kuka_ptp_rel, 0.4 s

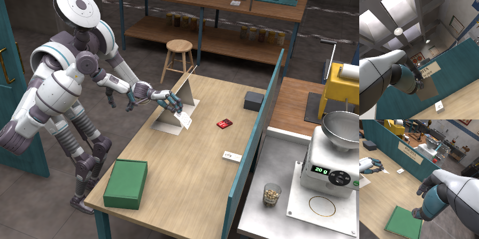R joints 80 70 -13 124 88 -97 31, 563 -356 1245, -2 9 -100, 97 25 0, 45, tips 22 25 154, 30 91 155, 6 91 155. L joints 49 21 -44 130 -34 -63 50, 697 -14 1035, 82 -8 -57, -56 7 -82, 0, tips 22 -48 153, 30 -66 154, 6 -63 154. Torso joints 441. Base. Camera 1265 -1463 2135, -29 75 -60, 92 38 3

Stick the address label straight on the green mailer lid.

R: PTP_REL {A1 -0.09, A2 0.00, A3 -0.03, A4 0.03, A5 -0.04, A6 0.05, A7 0.01}
R: GRIP(45.0)
L: PTP_REL {A1 -5.23, A2 -7.69, A3 -8.07, A4 -2.88, A5 -16.81, A6 -1.90, A7 3.39}
